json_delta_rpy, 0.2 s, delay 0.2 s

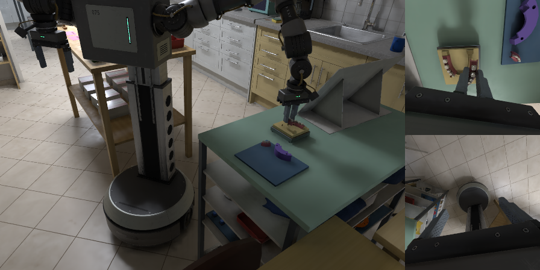R 380 -71 279, 0 0 -100, 0 -100 0, 110. L 100 732 84, 0 -1 -100, 60 -80 0, 17. Camera 1130 733 633, -79 -27 -54, -34 94 2

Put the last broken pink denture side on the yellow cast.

{"left": {"position": {"x": -0.4, "y": -0.7, "z": -3.7}, "grip": 0.10}}
